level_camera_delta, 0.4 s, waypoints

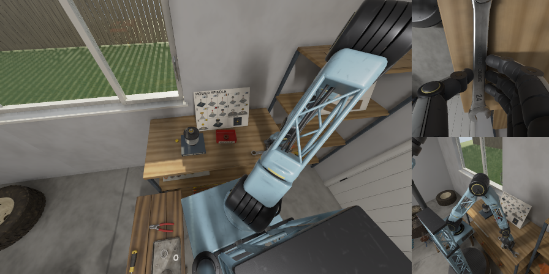R 465 815 498, 7 99 8, -5 -8 100, 19, tips 0 -24 175, 30 18 178, 0 19 178, -30 20 178. Camera 855, 0 80 60, 100 0 0

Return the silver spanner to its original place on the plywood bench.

R499509500500500499481t500525489i500488496m500487496r500487495
